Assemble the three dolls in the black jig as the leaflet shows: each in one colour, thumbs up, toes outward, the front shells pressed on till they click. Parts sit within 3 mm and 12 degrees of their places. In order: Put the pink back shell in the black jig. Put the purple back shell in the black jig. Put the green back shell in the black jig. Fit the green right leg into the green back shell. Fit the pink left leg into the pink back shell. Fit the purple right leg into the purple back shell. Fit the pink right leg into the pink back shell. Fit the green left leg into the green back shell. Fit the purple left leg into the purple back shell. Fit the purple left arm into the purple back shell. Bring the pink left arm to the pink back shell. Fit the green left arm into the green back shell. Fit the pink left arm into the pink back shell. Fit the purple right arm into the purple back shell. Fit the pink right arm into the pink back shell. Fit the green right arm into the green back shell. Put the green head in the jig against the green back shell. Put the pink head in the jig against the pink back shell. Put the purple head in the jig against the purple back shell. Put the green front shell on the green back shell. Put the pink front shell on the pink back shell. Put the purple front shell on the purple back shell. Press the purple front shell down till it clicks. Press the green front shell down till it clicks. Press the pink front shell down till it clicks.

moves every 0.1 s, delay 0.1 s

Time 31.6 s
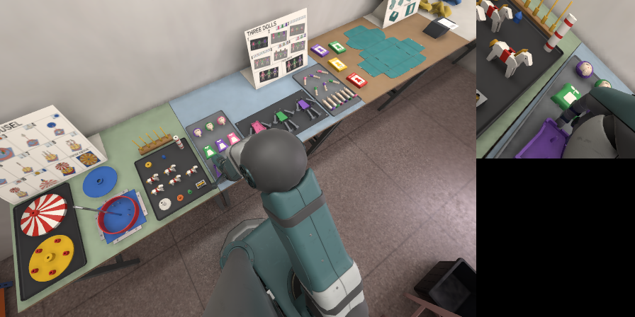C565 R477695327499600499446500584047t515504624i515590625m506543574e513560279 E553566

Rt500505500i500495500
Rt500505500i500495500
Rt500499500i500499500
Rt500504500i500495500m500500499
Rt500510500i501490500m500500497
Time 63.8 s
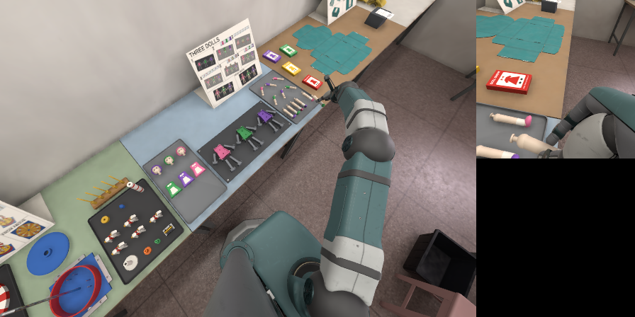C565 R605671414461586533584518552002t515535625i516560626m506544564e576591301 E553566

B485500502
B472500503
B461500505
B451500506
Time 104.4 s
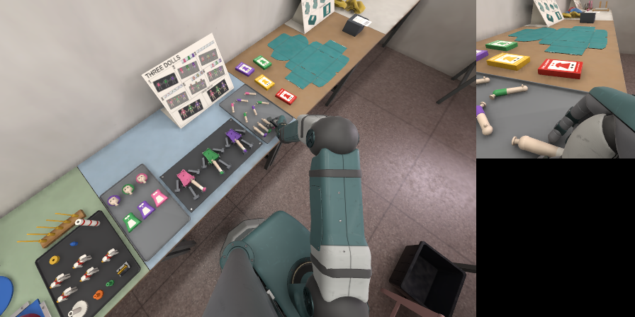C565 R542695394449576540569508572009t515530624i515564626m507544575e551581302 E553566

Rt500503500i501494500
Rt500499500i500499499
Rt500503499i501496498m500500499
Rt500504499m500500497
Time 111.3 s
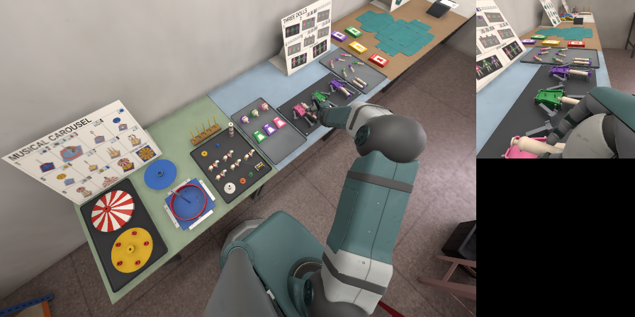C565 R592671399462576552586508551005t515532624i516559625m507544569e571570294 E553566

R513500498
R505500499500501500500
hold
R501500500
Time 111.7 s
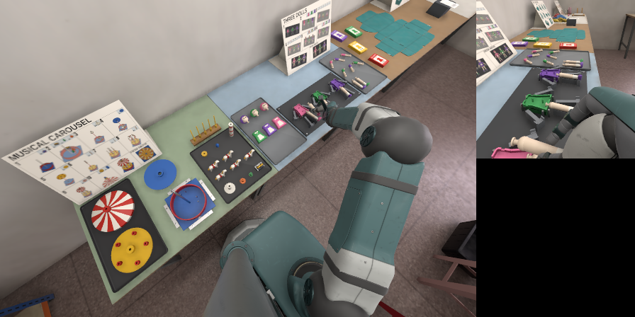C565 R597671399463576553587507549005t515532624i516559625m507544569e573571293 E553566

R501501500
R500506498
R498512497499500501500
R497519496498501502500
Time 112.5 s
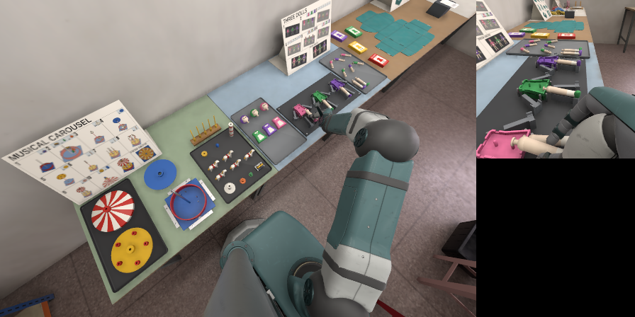C565 R596684397463577552587510548005t515532624i516559625m507544569e574578297 E553566

R500510500
R500505500
hold
hold
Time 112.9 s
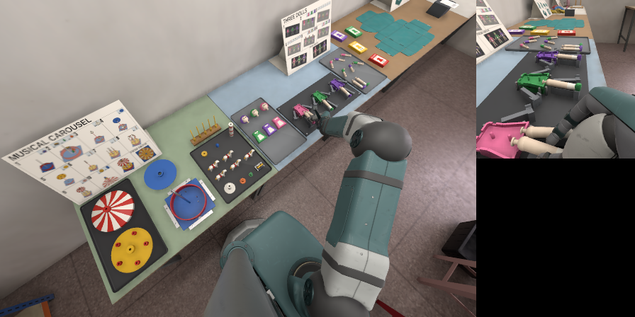C565 R596686397463577552587510548005t515532624i516559625m507544569e574580297 E553566

R500500500499500500500
hold
hold
R500501499
R500502499
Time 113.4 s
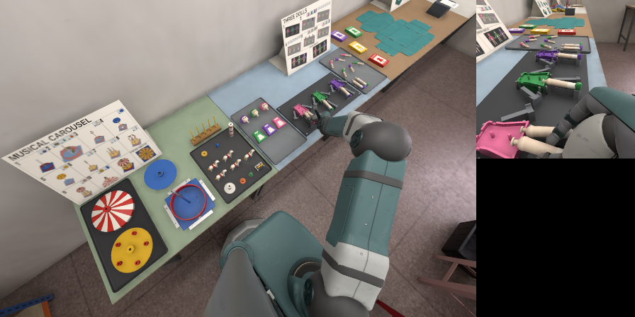C565 R596687397462577551587510548005t515532624i516559625m507544569e574580297 E553566

R500505500500501501500
R500506500
R500505500
R500503500
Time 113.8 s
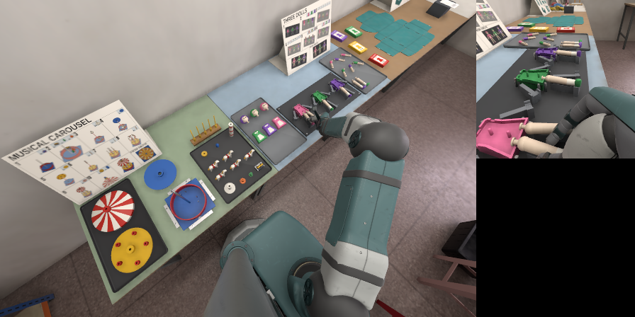C565 R596689397462577552587511547005t515532624i516559625m507544569e574581298 E553566

hold
hold
hold
Rt500502500i500498500
Rt500499500i500499500
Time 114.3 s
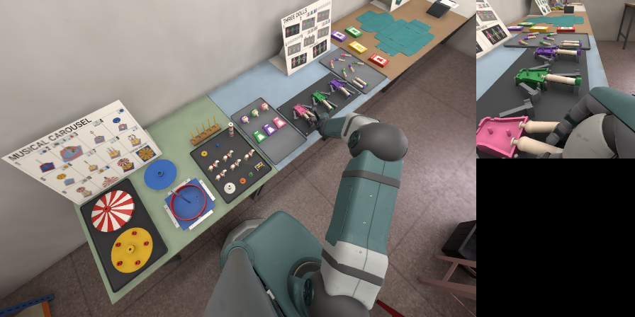C565 R596689397462577552587511548005t515532624i516560626m507544569e574582298 E553566

Rt500498500i500502500
Rt500496500i500504500
hold
Rt500499500i499504500m500500501
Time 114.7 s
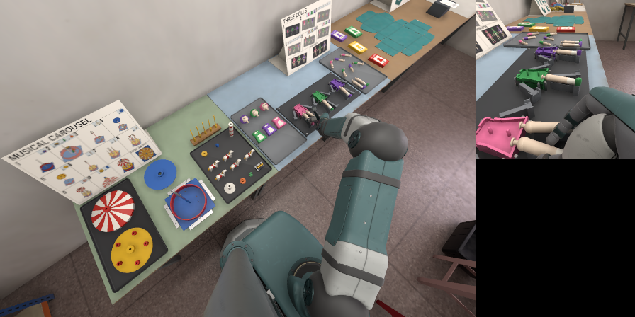C565 R596689397462577552587511548009t515529624i516562626m507544569e574582298 E553566

Rm500500502
Rm500499503
R500497500m500499504
R500493500
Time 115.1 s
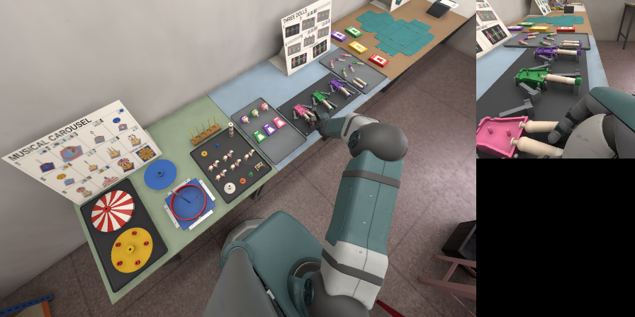C565 R596689397462577552587511548011t515529624i515565626m507544571e574581298 E553566

R500484499
R501474498499499499500
R505472492498497496500
R510478483496494492500
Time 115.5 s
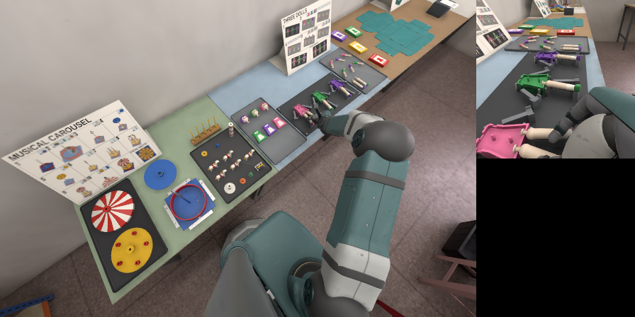C565 R596682397463577551587510548011t515529624i515565626m507543573e574575295 E553566

R512488478496493491500
R511496480496494491500m499500501
R507500486497495494500
hold
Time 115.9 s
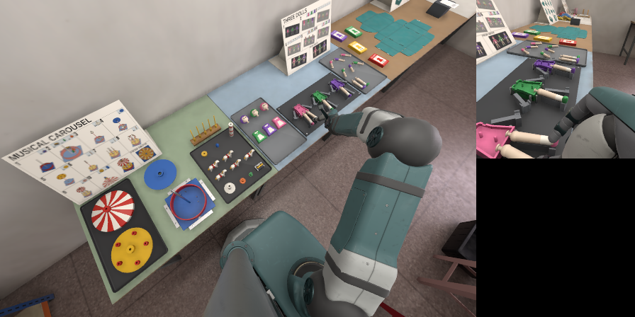C565 R601678388468584544583502555011t515529624i515565626m506543574e575569291 E553566

R501500498
hold
hold
R500500500500500500500 B502500500
B507500501
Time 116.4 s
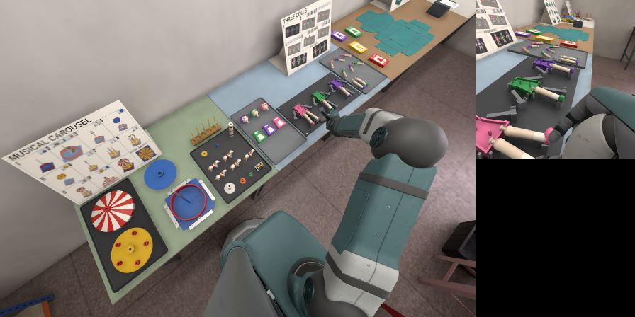C565 R602678387469585543583502556011t515529624i515565626m506543574e576568291 E553566

B515500501
B524500502
B532500502
B539500503
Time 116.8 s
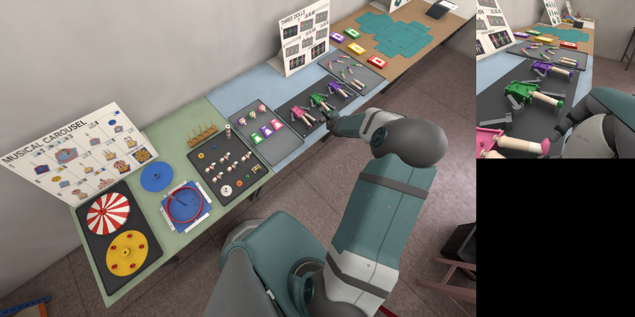C565 R602678387469585543583502556011t515529624i515565626m506543574e576568291 E553566

B546500503
B553500504
B560500504
B564500504
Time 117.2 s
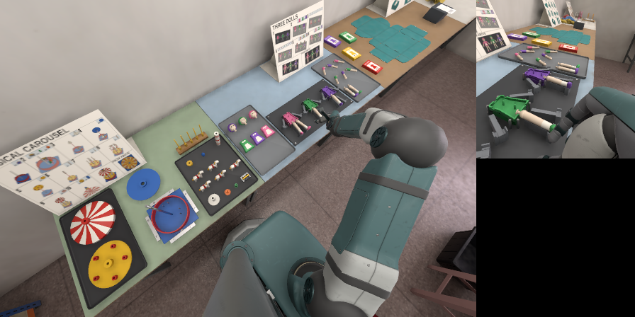C565 R602678387469585543583502556011t515529624i515565626m506543574e576568291 E553566

B568500505
B571500505
B575500505
B576500505
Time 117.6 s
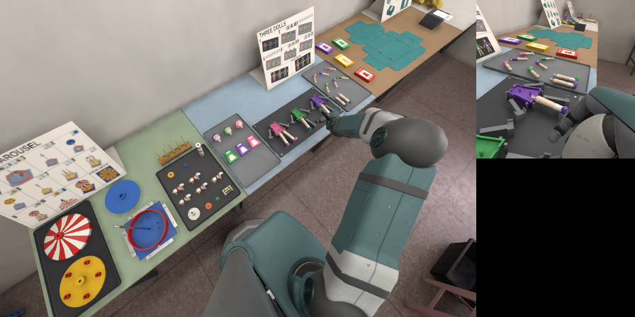C565 R602678387469585543583502556011t515529624i515565626m506543574e576568291 E553566

B576501506
B575501506
B574501504
R501500500 B572500503
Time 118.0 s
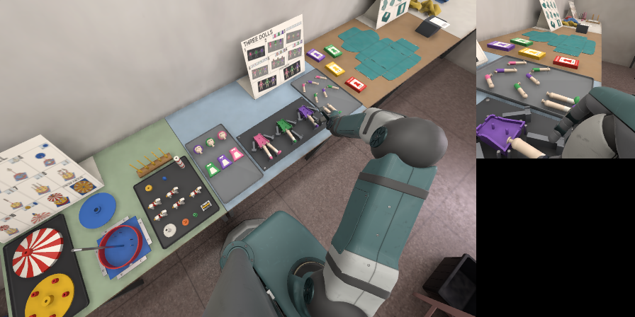C565 R602678387469585543583502556011t515529624i515565626m506543574e573568289 E553566

B569500503
B564500504
B559500505
B554500504
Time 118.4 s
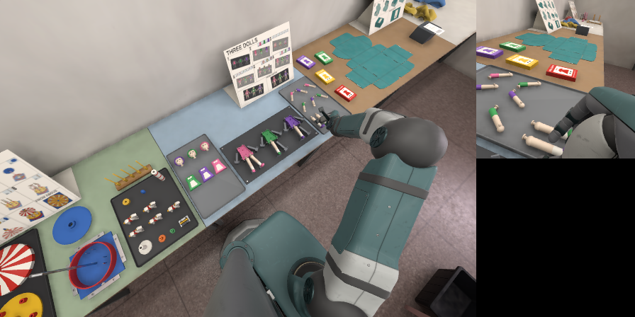C565 R602678387469585543583502556011t515529624i515565626m506543574e575569291 E553566

B547500503
B540500503
B532500503
B525500502
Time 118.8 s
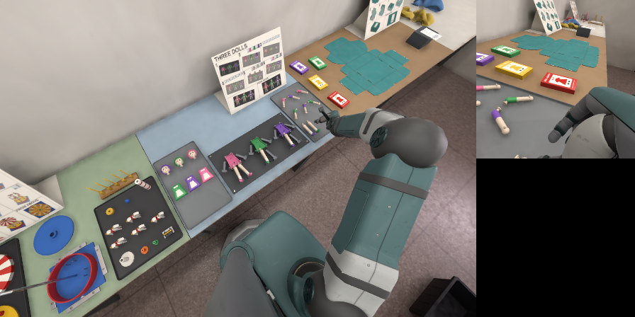C565 R601678387469585543583502556011t515529624i515565626m506543574e575569291 E553566

B517500501
hold
hold
hold
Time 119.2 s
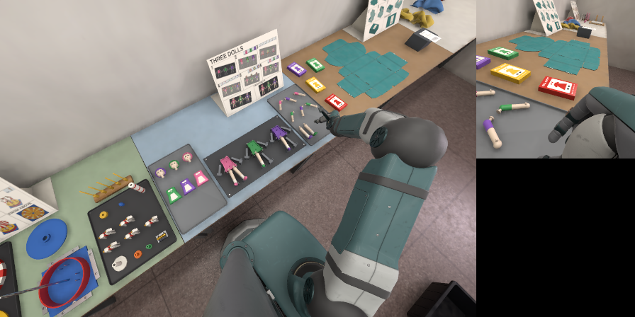C565 R602678387469585543583502556011t515529624i515565626m506543574e575569291 E553566

hold
hold
R497506498t500501500i500498500
R494512495
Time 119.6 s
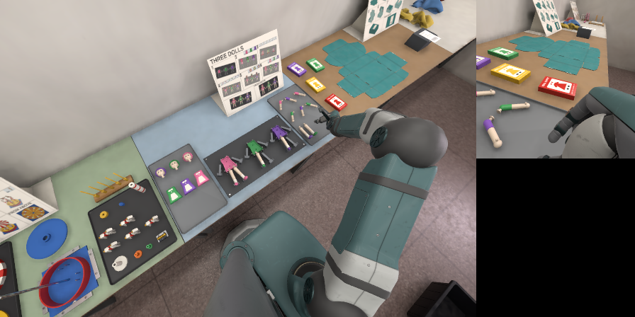C565 R601678387469585543583502556010t515529624i515565626m506543574e575569291 E553566

R492521493500499500500
R491525493501499500500
R493526494
R497523497
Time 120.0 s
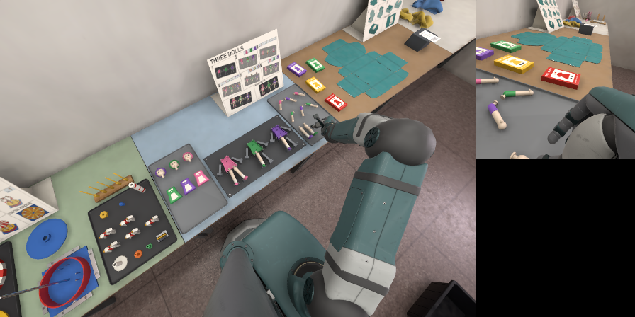C565 R598688385469585543582502557009t515530624i515564626m506543574e575573294 E553566

R499520499
R499517500
R499512500
R500507500
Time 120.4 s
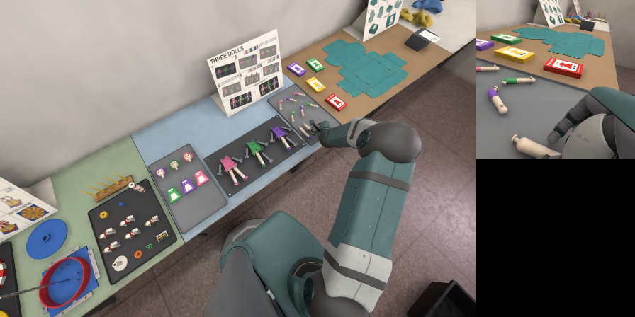C565 R598695384468585543582502557009t515530624i515564626m506543574e576579296 E553566

hold
R500501500
R500501500
hold
Rt500504500i501494500
hold
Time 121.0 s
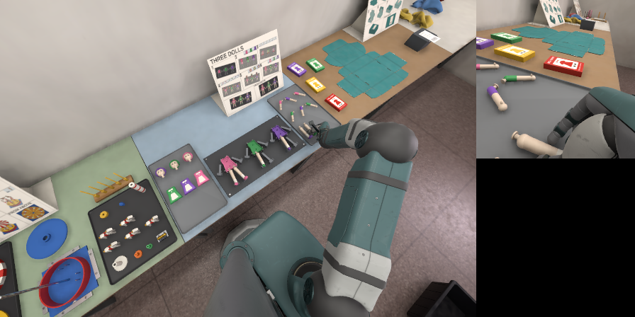C565 R598695385468585543582501557007t515530624i515562626m506543574e576579297 E553566

Rt500504500i501493500
Rt500502500i500496499
Rt500506498i501493497m500500498
Rt500507498i501493497m500500497
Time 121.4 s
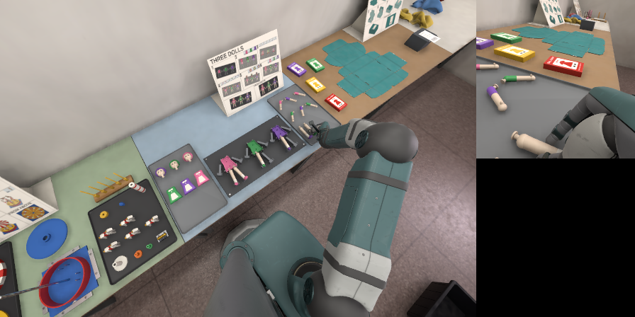C565 R598695385468585543582501557005t515531625i516559626m506543574e576579297 E553566

Rt500509498i501492498
Rt500507498i501493498m500500497
R500500500t500508498i501492498m500500497
R500497500m500500497
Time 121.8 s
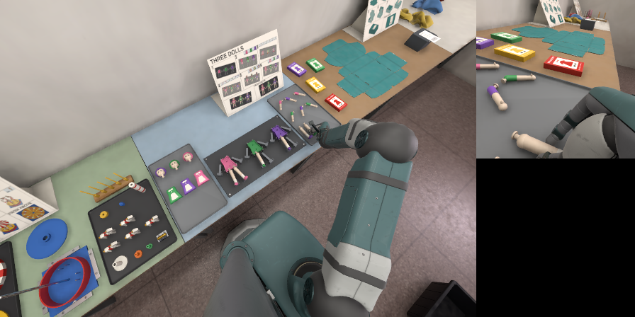C565 R598695385468585543582502557004t515532624i516558626m506543570e576579297 E553566

R500491500t500507498i501493498m500500497
R500480499t501505499i501495499m500500497
R498470497
R492465487500499500500t501506499m501500500
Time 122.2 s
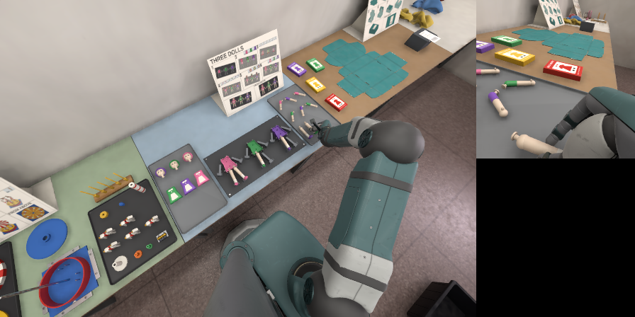C565 R597688384468585543582502557005t515532625i516559626m506544567e575573294 E553566

R484465477m500500501
R477469466500498500500
R473474460
R477480465499498500500i501493498
